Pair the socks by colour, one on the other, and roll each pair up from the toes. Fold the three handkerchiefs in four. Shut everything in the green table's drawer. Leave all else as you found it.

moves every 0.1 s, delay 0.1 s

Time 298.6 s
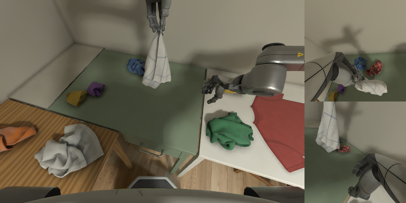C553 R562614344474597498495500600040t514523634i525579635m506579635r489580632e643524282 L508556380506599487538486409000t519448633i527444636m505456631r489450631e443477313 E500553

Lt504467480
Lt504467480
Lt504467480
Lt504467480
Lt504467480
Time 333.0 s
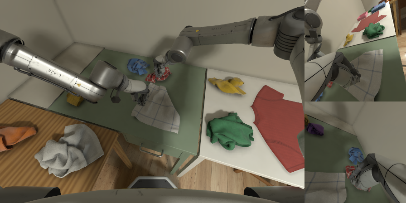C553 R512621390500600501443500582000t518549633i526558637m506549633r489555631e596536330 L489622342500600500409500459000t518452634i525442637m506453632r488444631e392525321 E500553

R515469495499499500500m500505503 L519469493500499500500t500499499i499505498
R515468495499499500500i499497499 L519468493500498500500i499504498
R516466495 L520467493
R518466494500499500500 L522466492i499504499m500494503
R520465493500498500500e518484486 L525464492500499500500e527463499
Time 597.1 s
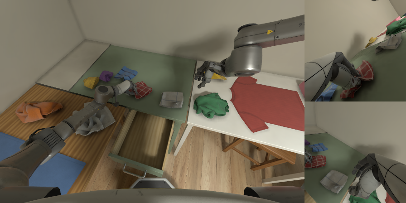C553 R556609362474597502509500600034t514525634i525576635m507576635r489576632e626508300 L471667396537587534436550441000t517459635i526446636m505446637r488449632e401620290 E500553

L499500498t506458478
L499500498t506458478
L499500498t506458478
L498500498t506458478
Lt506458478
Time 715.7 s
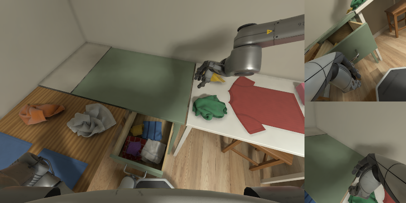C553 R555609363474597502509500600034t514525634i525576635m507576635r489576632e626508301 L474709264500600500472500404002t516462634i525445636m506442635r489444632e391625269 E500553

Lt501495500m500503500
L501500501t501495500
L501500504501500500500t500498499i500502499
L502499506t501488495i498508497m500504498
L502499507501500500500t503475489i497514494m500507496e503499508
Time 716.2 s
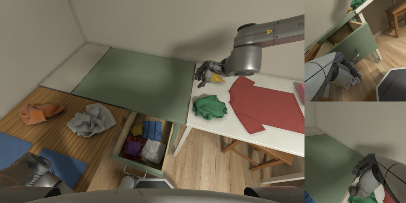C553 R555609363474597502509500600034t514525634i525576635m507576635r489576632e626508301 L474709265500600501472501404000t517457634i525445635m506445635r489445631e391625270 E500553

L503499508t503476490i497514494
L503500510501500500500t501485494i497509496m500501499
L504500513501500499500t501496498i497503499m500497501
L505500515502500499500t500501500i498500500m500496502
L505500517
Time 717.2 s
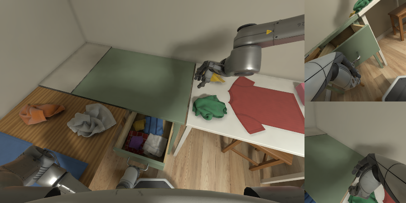C553 R555609363474597502509500600034t514525634i525576635m507576635r489576631e626508301 L478709279502600508472508404000t517457634i525445636m506450633r489445631e395624277 E500553

L506501522502500500500e505497512
L505501522502500500500e505497511
L505500522t500498499e504496512
L506500523500500499500e504496512
L506501524501500499500e505496513
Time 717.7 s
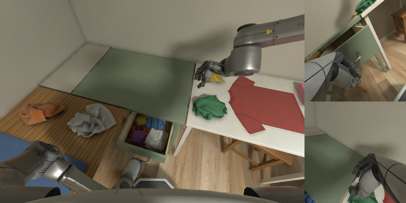C553 R555609363474597502509500600034t514525634i525576635m507576635r489576631e626508301 L481709289503599511472512405000t517457634i525445635m506450633r489445631e397623282 E500553

L506501524e506496513
L506501524500500500500i499502499e506495513
L506500525500500500500e506495513
L506500526501500500500e506496513
L506501525e507496513
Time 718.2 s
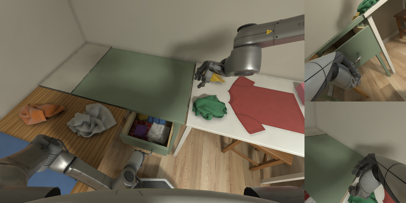C553 R555609363474597502509500600034t514525634i525576635m507576635r489576631e626508301 L485709301504599514472514405000t517457634i525446635m506450633r489445631e400622287 E500553

L506501525500500499500e507495512
L506501525500500499500e507495512
L506501524e507496511
L506501523500500500500e507496511
L505501522501500500500e507496510
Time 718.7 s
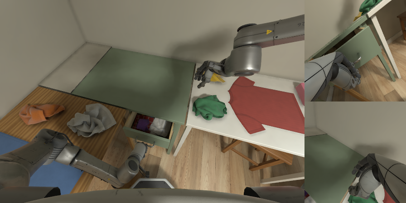C553 R555609363474597502509500600034t514525634i525576635m507576635r489576632e626508301 L488709312505599516472516406000t517457634i525446635m506451633r489445631e404620292 E500553

L505501521e507497510
L505500520500500500500e506497509
L504500519500500499500e506496509
L504500518m500494502
L504500518500500500500
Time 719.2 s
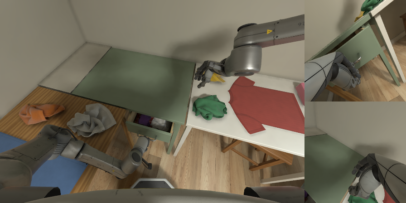C553 R555609363474597502509500600034t514525634i525576635m507576635r489576632e626508301 L491709321506598518472519406000t517457634i525446635m506451633r489445631e406619295 E500553

L504500517
L503500517500500500500
L503500516
L503500516500500500500e506496509
L503500515e507496509
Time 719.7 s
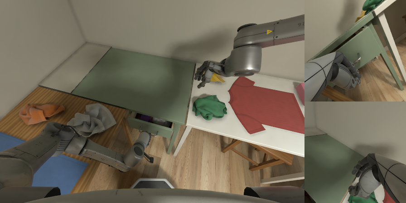C553 R555609363474597502509500600034t514525634i525576635m507576635r489576631e626508301 L493709329506598519472520406000t517457634i525446635m506451633r489445631e409619298 E500553

L503500514500499500500e506497507
L502500514
L502500514500500500500
L501499510
L500499506500500500500
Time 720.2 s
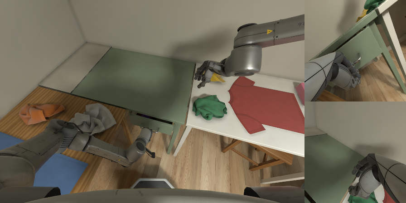C553 R555609363474597502509500600034t514525634i525576635m507576635r489576631e626508301 L495709335506598520472521406000t517457633i525446635m506451633r489445631e411618300 E500553

hold
hold
hold
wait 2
L500500505
L501500508
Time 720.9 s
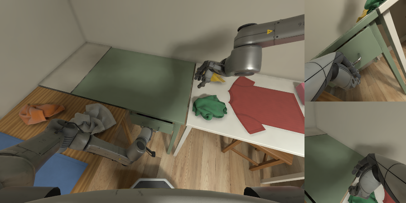C553 R555609363474597502509500600034t514525634i525576635m507576635r489576632e626508301 L495709335506598521472522406000t517457633i525446635m506451633r489445631e412618300 E500553

L501500510
L501500509
L501500508
L500500508
L500500507
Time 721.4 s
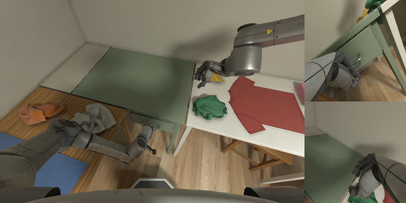C553 R555609363474597502509500600034t514525634i525576635m507576635r489576632e626508301 L496709339506598521472522406000t517457633i525446635m506451633r489445631e413618301 E500553

L500500507
L500500507
L500500506e503496506
L500500506
L500500506
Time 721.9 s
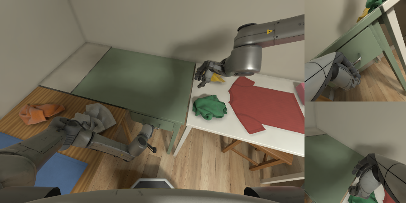C553 R555609363474597502509500600034t514525634i525576635m507576635r489576632e626508301 L497709341506598521472522406000t517457633i525446635m506451633r489445631e414617302 E500553

L500500506
L500500505
L499500505
L499500504
L499500504
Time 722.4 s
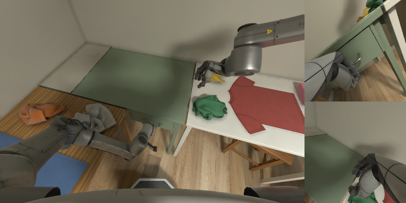C553 R555609363474597502509500600034t514525634i525576635m507576635r489576631e626508301 L497709342506598521472522406000t517457633i525446635m506451633r489445631e414617302 E500553

Lt500498499
hold
L499500503499500500500
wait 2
L499500504
L499500505m499493503
Lt500498499
L499500506
hold
Lm500492503
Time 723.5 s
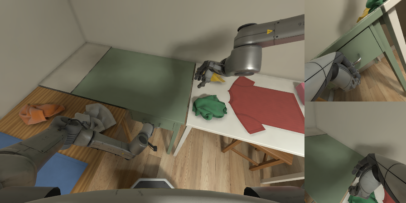C553 R555609363474597502509500600034t514525634i525576635m507576635r489576631e626508301 L498709343506598521472522407000t517458633i525446635m505453632r489445631e415617302 E500553

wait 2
L497500499t500498499i500501500m499491503r500499500
L495499493498500500500t499508501i501491502m500483505r500489502
L494499488t495528502i503473503m499465506r500476502e494497500
L494498485498500501500t494538500i503460500m499458503r500466500
L495497485498500501500t495530499i500472499m501467500
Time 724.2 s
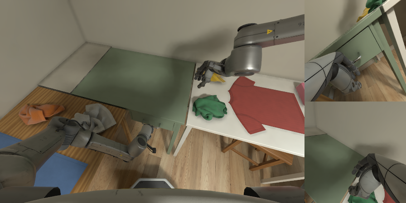C553 R555609362474597502508500600034t514525634i525576635m507576635r489576631e626508300 L496709337506598520472520406045t513482635i528419638m505424638r489420633e412617301 E500553

L496496486i497482498m501477497
L496496486498500500500m502480496r500490499
L496496485t500501500m502484495
L495495485498500501500m501497499e494497501
L496494485497500501500m500505501
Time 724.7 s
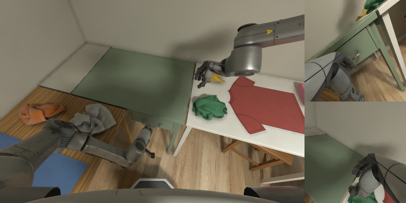C553 R555609362474597502509500600034t514525634i525576635m507576635r489576631e626508300 L494707330505598517472517405084t511498634i525402636m507394633r489401632e409617299 E500553

L496491485496500501500t500499500m500507502
L496490484496500501500m500505501
L496487485497500501500
L496485485497500501500
L496483485497501501500e493491505
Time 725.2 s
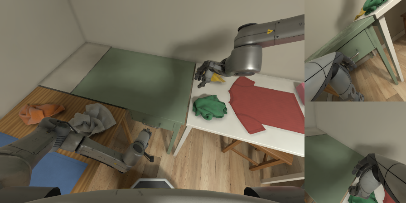C553 R555609362474597502509500600034t514525634i525576635m507576635r489576631e626508300 L492701322503599511472511405079t511497634i525402636m507401635r489401632e404615299 E500553

L496482485497501501500e494490506
L496480486497500501500
L496478486496500501500
L497477485496500501500
L497476485497500501500e495492505
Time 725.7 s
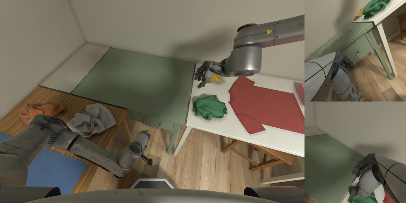C553 R555609362474597502508500600034t514525634i525576635m507576635r489576632e626508300 L490691314502600504471505404079t511497634i525402636m507401635r489401632e400611300 E500553

L496475485497500501500e495491506
L497476486497500501500e496492506
L498484492498500501500e498495504
L499494497
hold
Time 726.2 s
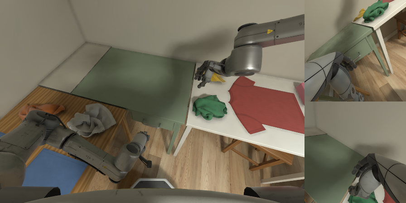C553 R555609362474597502509500600034t514525634i525576635m507576635r489576632e626508300 L489681309500600500471500404079t511497634i525402636m507401635r489401632e398607302 E500553

hold
hold
hold
hold
hold
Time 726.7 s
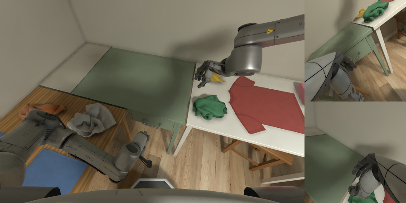C553 R555609362474597502509500600034t514525634i525576635m507576635r489576632e626508300 L489681309500600500471500404079t511497634i525402636m507401635r489401632e398607302 E500553

hold
hold
hold
hold
hold
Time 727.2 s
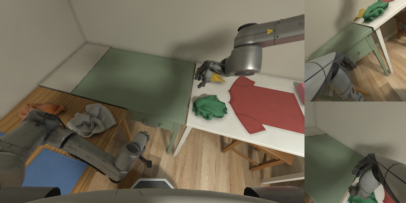C553 R555609362474597502509500600034t514525634i525576635m507576635r489576631e626508300 L489681309500600500471500404079t511497634i525402636m507401635r489401632e398607302 E500553

done
